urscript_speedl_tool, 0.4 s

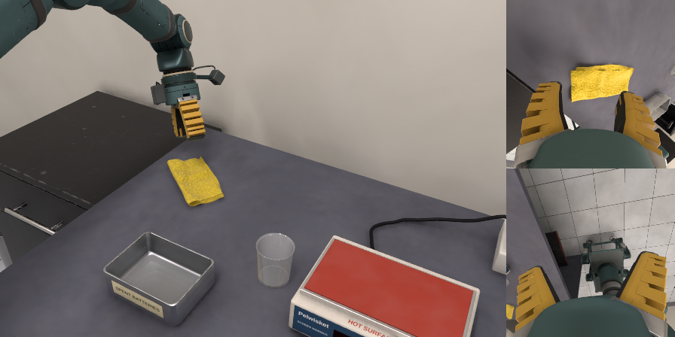R -14 275 -24, 0 100 0, -50 0 -87, 87. L -119 470 825, 18 90 -39, 38 -43 -82, 65. Camera 537, 1 56 83, 100 -2 0

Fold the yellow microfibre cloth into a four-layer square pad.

speedl(in_tool([0.000, 0.000, 0.000, 0.00, 0.00, 0.00]), a=5) # right
rq_move(1) # right
speedl(in_tool([-0.049, 0.140, 0.002, 0.81, -0.01, 0.01]), a=5) # left
rq_move(0) # left
